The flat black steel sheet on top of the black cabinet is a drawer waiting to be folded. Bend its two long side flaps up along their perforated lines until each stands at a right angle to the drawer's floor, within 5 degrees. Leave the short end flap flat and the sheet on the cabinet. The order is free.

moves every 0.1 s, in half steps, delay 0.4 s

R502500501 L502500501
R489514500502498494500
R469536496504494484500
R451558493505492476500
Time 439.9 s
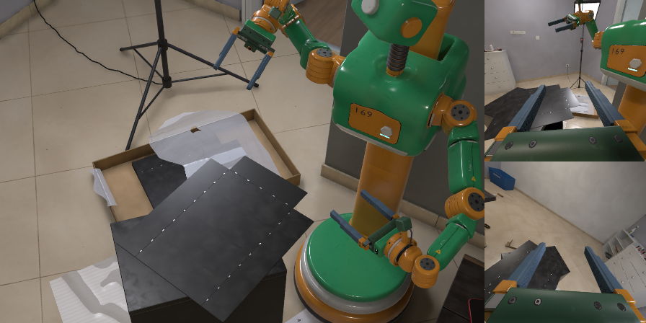C548 R491759544456530415414460531080e528778627 L556796483441507580580493560080e622791476

R438574492508492469500
R434582493512492466500
R434584493512494466500
R436586493512496466500
R439586495512498466500
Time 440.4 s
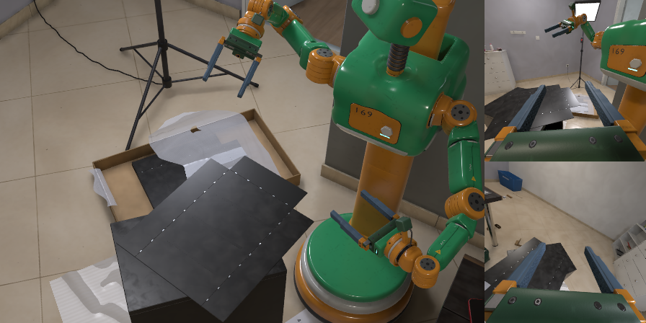C548 R480772542469541414405477523080e524778626 L556796483441507580580492560080e622791476

R441588496514500467500
R442590498514502467500
R447590498512506466500
R451592499512508466500
R456592502509510467500
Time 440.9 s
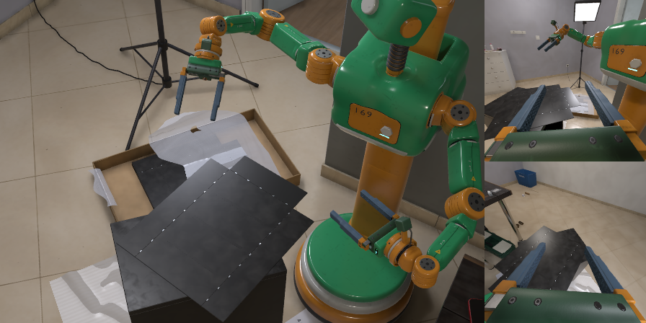C548 R463794539489556418402506517080e511775618 L556796483441507580580492560080e622791476

R462590502509514467500
R472588504507518468500
R479586504503522471500
R488580508500524474500
R496574509497526475500
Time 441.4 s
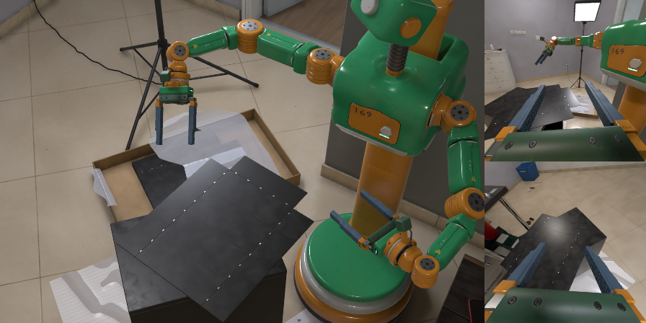C548 R451818539503563422410535525080e499775603 L556796483441507580580492560080e622791476

R504566510494528478500
R513560510492528482500
R520548510491526485500
R520536510489522489500
R514522508492514493500
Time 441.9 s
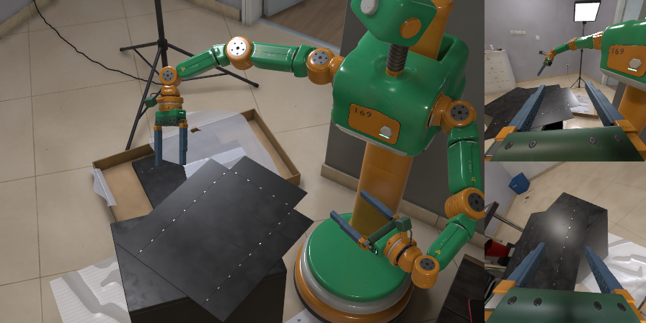C548 R449838540500559420429556542080e495781594 L556796483441507580580492560080e622791476

hold
hold
hold
hold
R504498502
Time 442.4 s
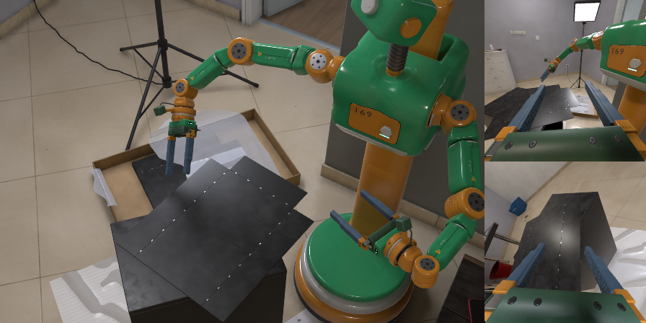C548 R452845542493555417440564547080e497782598 L556796483441507580580492560080e622791476

R506496500
hold
hold
hold
R505530493498500499500
R512562486497502497500
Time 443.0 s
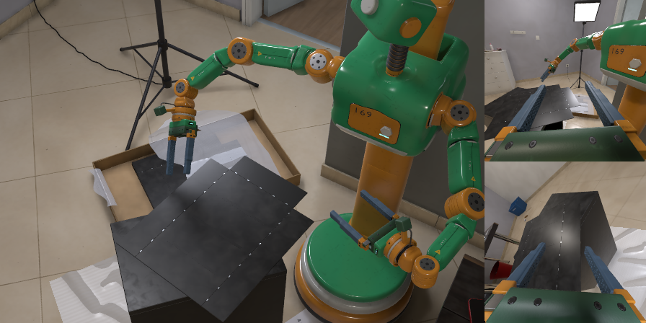C548 R452844542493555417439564547080e497781599 L556796483441507580580492560080e622791476

R523580475494502493500
R534578471493500491491
R531558476494500493500
R524534484498502495467
R515514491499500497500
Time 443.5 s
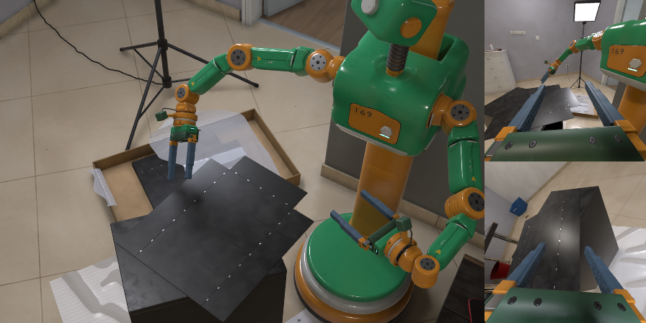C548 R454853540494553416441566546080e496790592 L556796483441507580580492560080e622791476

R508500497500500500474
R502496501
R497498503506500502490
R492496503507500503490
R492490503507500503490
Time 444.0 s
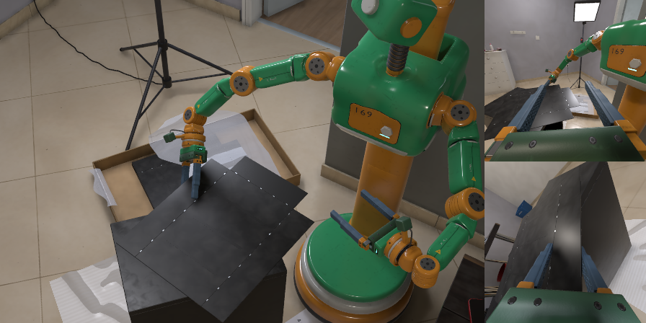C548 R459862535496548412445572542039e498798588 L557796483441507580580493560080e622791476

R495486502507500503490 L501498503
R497484501505500504490
R503480499503502503490
R506482496505502504490
R506486496512500513492
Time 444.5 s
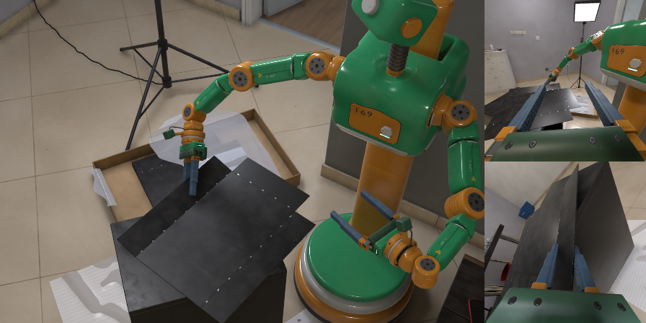C548 R459859535497549413445572542024e497794590 L556796483441507580580492560080e622791476

R506490496519500523494
R505492498523502529495
R505496498526502532500
R505498498526502532500
R505498498526500532500
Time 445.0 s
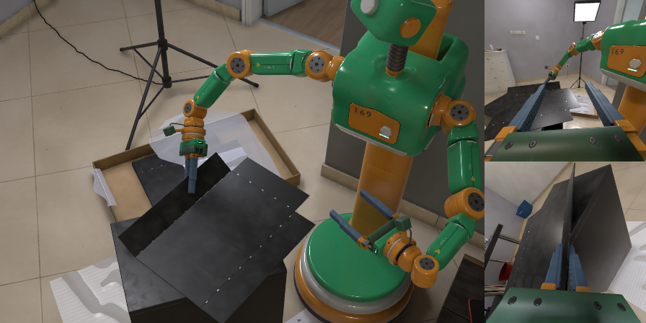C548 R460855534495553415441567545008e497785596 L556796483441507580580492560080e622791476

R505500498528500533500
R506500496528502533500
R506500496527502535500
R504502495527502535500
R504502495526502532500
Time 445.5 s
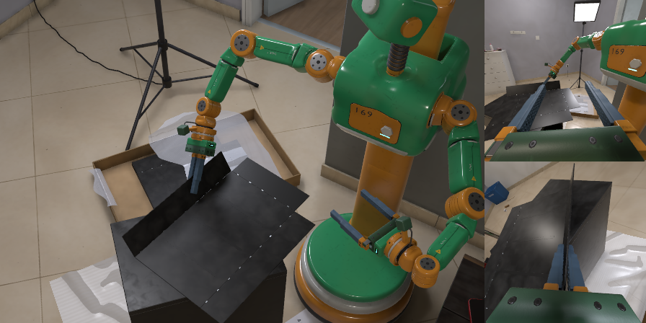C548 R462853533479566428427539556007e499777603 L556796483441507580580492560080e622791476

R507502494525504529500
R509500495516508519490
R515496495506514507500
R522502494499520502500
R527506492499522502500
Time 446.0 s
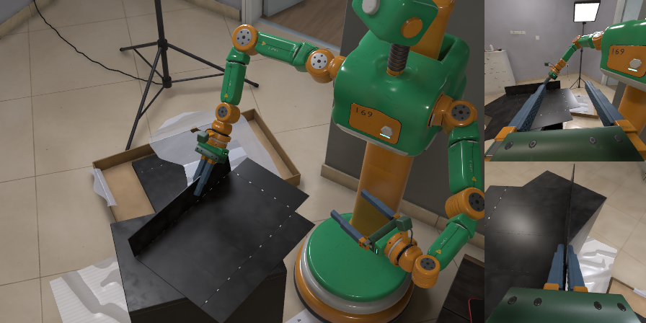C548 R464852532459571443421503562006e499777603 L557796483441507580580493560080e622791476

R521506496
R510506497
R503506499499502497500
hold
hold
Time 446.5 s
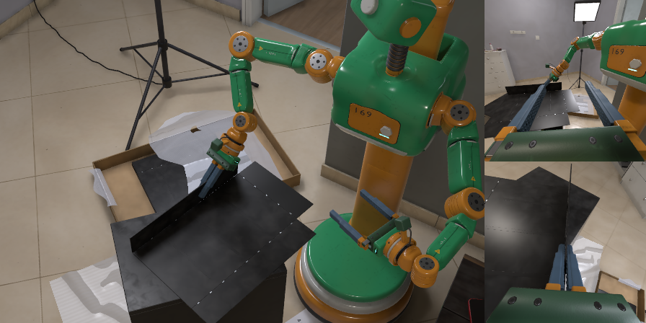C548 R469852530447571453431496572003e497780599 L556796483441507580580493560080e622791476

R502506501496500494500 L505506504503490497500
R501506503493500491519 L510512508506480491500
L515514510509472489500
R499500502495500496524 L516516513512468487500
R500484500 L518518514514466486500
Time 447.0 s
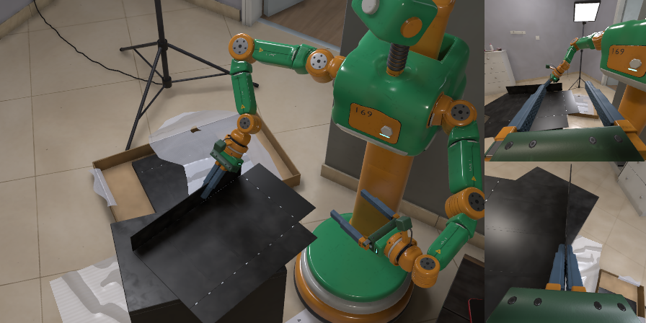C548 R469852530448571453431498572006e497780599 L557797483437507577577490563080e625792477

R500466500500502500520 L517518516514468486500
R497444497 L514520514514468486500
R496428494500502500519 L513522512516468487500
R503424497500504500500 L513522512516468487500
R513426499503506499500 L511524511516468487500
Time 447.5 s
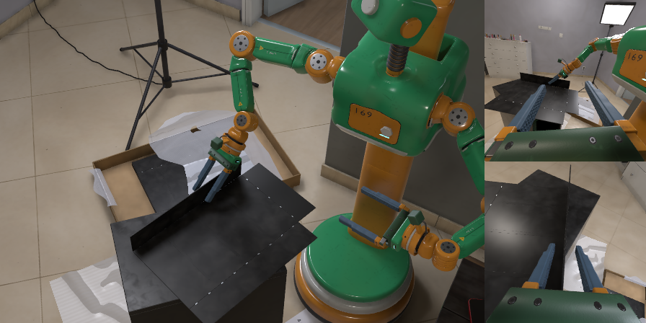C548 R469850530450571451431501573061e498778601 L560801486419508559555476580080e648794483

R519438501504506500500 L507524509518468488500
R519454501504506500500 L505526509518470488500
R511474500504504502500 L503530508519470486500
L501532507521470487500
L497534507522472488500
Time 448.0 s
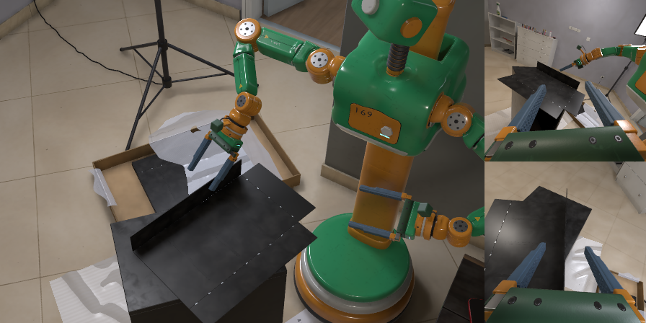C548 R471830529448573455434500575080e500773605 L563808489406511531523456587080e663788492

L493536508524474488500
L488538508525474486500
L484542507528476485500
L475546503528480483500
L465550501530482484500
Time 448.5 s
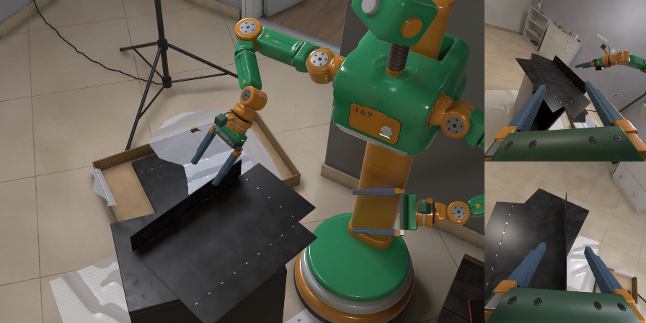C548 R472828529447573457435498576080e500773605 L562816490402518510497439579080e667786495

L454554501531488482500
L444560501534494481500
L432562498532500479500
L426562496531506478500
L431552494524510479500
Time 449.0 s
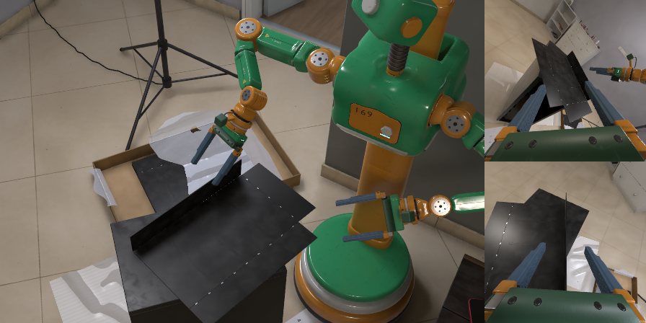C548 R472828529447573457435498576080e500773605 L551830491405531500474421555080e659795491

L445538493516510483500
L471518492508506490500
R504498502 L491504494
hold
hold
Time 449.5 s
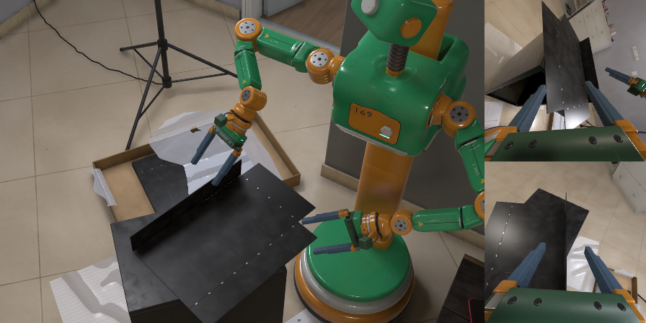C548 R472828529447573457435498576080e500773605 L534843490412546515463416540080e634793478

hold
hold
R502500501
R502500501
hold
R502500501
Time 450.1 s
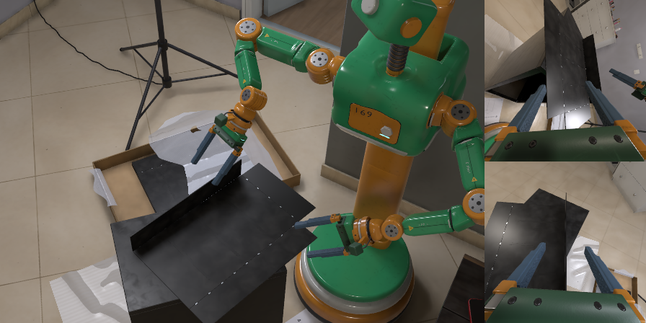C548 R472828529447573457435498576080e500773605 L533843489413546515463416539080e631792477

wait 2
L493532512
L484566524
L472582536498500499500
L465578544498500499480
L468558541
L477534530500500500468
L489512517
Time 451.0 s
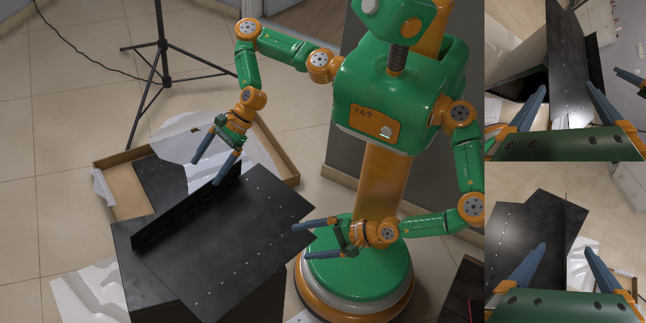C548 R472828529447573457435498576080e500773605 L529854493413546516463416539080e627802481

L497500507500500500478
L501494503
L506498496498498495490
L505496493496498494490
L504490495496498494490
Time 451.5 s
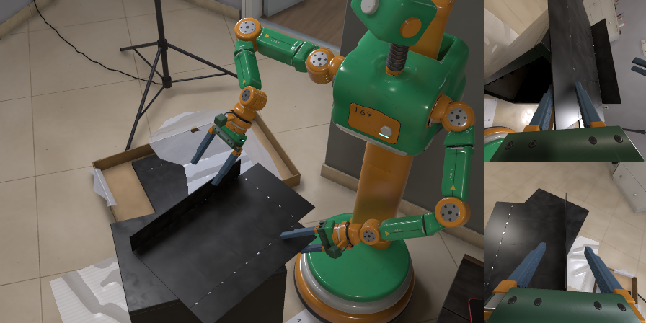C548 R472828529447573457435498576080e500773605 L524862500412545516464415539033e621810487

R502498501 L501488498496500494491
L499486502496500494492
L499490502487500488493e495494496
L499494502480500481495
L499498502474500474500
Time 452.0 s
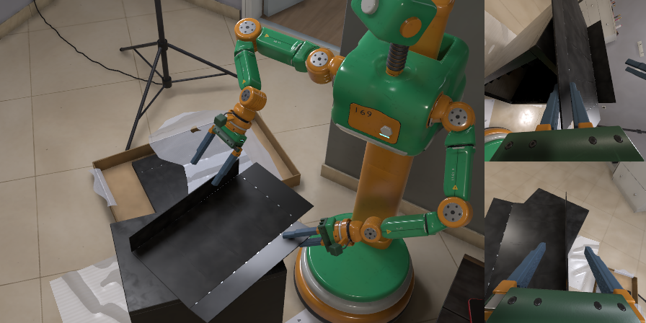C548 R472828529447573457435498576080e500773605 L524858500412544516464415538013e622808485

L499500502471500471500
L499500502471500471500
L499500502471500471500
L499500502471500471490
L499502502469500470500
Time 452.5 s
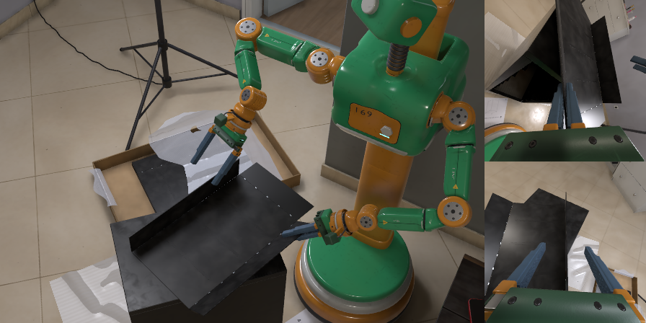C548 R472828530447573457435498576080e500773605 L523856500420560507452429551004e619806484

L499504502469500470500
L499504502470502473500
L499504502470502473500
L497506501468502472500
L497506501468502472500
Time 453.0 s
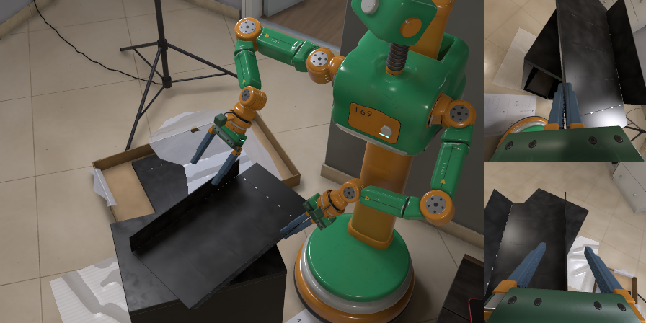C548 R472828530447573457435498576080e500773605 L522854502437577490437457565003e605800484

L498506499470502473500
L500506500473502476500
L500506500477502482500
hold
L503506497493500495500
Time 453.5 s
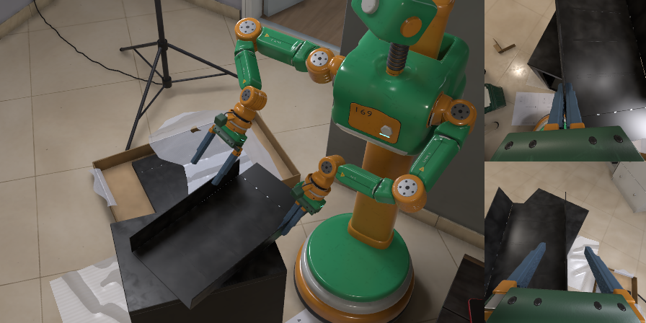C548 R472828530447573457435498576080e500773605 L521854503456585470431490572003e589795492

hold
hold
L503506497496502498519
hold
hold
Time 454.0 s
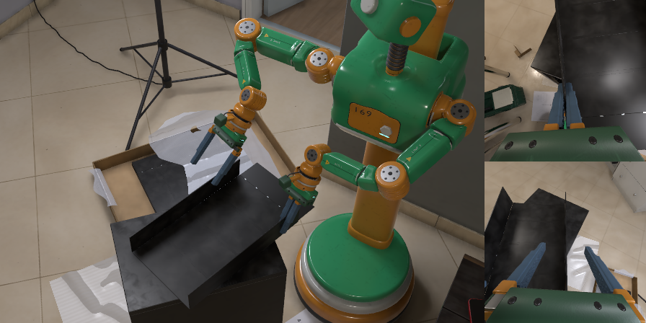C548 R472828530447573457435498576080e500773605 L521853503463585463431501572003e584794496

hold
L502496501498500499519
L502482501
L502464501500500500520
L502440501
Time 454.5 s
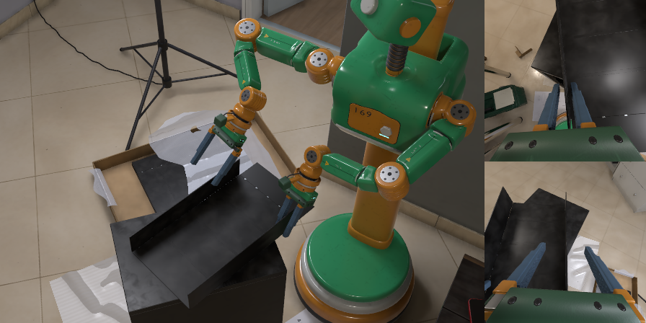C548 R472828529447573457435498576080e500773605 L521854503464585462431503573022e584794497

L502422501499500502520
L509418510
L515422521
L515430526
L514444523
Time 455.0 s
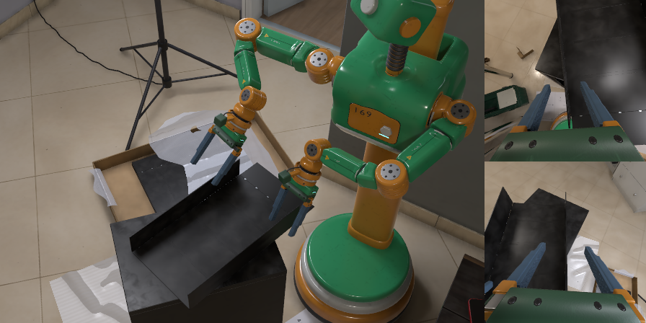C548 R472828530447573457435498576080e500773605 L521842503463585462431503573079e584788494

L509468515
hold
hold
hold
hold
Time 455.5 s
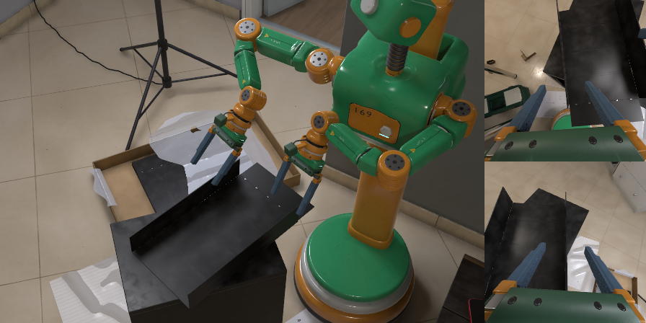C548 R472828530447573457435498576080e500773605 L524827508463585462431503573080e582781494

hold
L504498502
L506498502
hold
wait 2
L502500501
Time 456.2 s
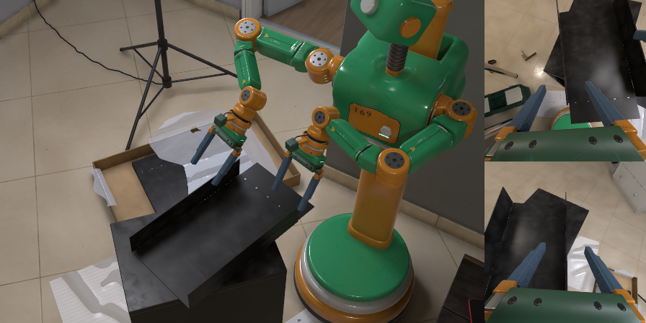C548 R472828530447573457435498576080e500773605 L524826508463585462431503573080e582781494

hold
hold
hold
hold
hold
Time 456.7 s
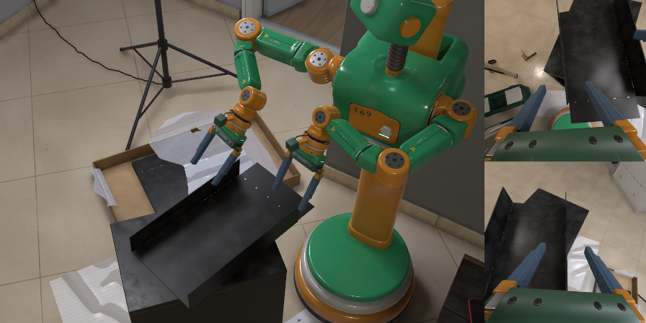C548 R472828530447573457435498576080e500773605 L524826509463585462431503572080e582781495

hold
hold
hold
hold
hold
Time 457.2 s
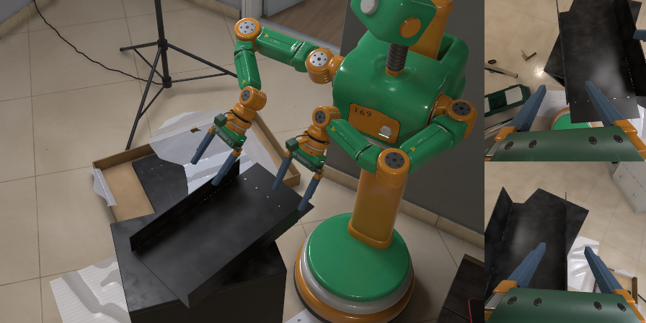C548 R472828530447573457435498576080e500773605 L524826509463585462431503572080e582781495

hold
hold
hold
hold
hold
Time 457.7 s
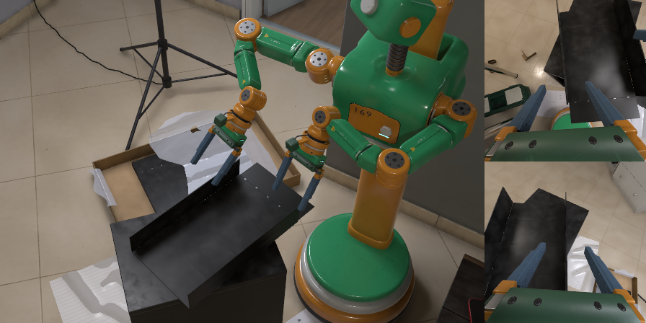C548 R472828530447573457435498576080e500773605 L524826509463585462431503572080e582781495

done
